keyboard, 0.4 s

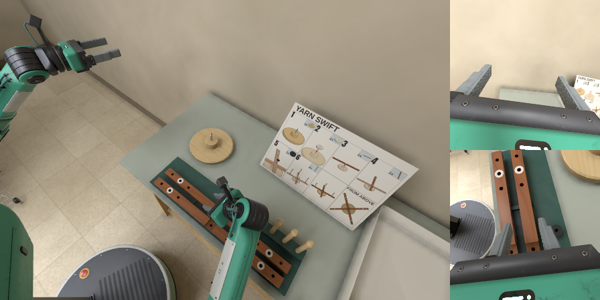R -20 677 260, -50 75 44, 65 -2 76, 45. L -345 351 626, 77 7 63, 63 -13 -76, 110. Base. Camera 779, 3 82 58, 100 -4 0

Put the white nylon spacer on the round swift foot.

R> a1 f29 w4 k2 q2 l1
